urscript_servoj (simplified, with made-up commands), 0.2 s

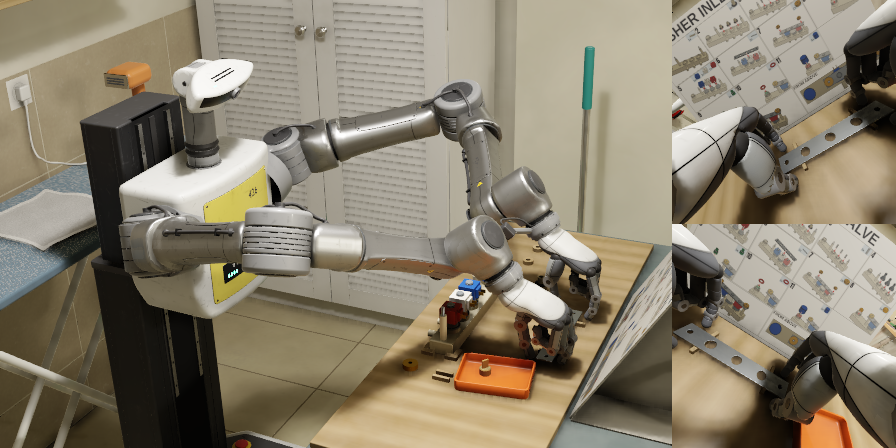R joints 104 45 -103 96 68 -52 87, 767 -61 29, 2 8 -100, 100 0 2, 23, tips 14 23 134, 16 76 136, 7 48 72, -11 45 63. L joints 97 49 -94 98 64 -58 83, 766 95 30, 2 -8 -100, -100 -1 -2, 24, tips 14 -24 135, 16 -79 136, 7 -47 71, -11 -45 63. Torso joints 535. Base. Camera 1184 -1477 954, -45 79 -42, 88 47 -6
right: servoj([1.8228, 0.7824, -1.7995, 1.6669, 1.1875, -0.9117, 1.5160])
right: rq_move(199)
right: set_thumb([0.014, 0.023, 0.134])
right: set_index([0.016, 0.076, 0.136])
right: set_middle([0.007, 0.048, 0.072])
right: set_ring([-0.011, 0.045, 0.063])
left: servoj([1.6977, 0.8606, -1.6345, 1.7035, 1.1225, -1.0119, 1.4425])
left: rq_move(197)
left: set_thumb([0.014, -0.024, 0.135])
left: set_index([0.016, -0.079, 0.136])
left: set_middle([0.007, -0.047, 0.071])
left: set_ring([-0.011, -0.045, 0.063])
set_torso([0.535])
set_base([0.000, 0.000, 0.0000])

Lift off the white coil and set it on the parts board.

right: rq_move(195)
right: set_index([0.016, 0.078, 0.136])
right: set_middle([0.007, 0.048, 0.077])
right: set_ring([-0.010, 0.044, 0.069])
left: rq_move(167)
left: set_thumb([0.013, -0.015, 0.134])
left: set_index([0.016, -0.087, 0.136])
left: set_middle([0.006, -0.048, 0.078])
left: set_ring([-0.011, -0.044, 0.069])
set_base([0.000, 0.000, 0.0002])
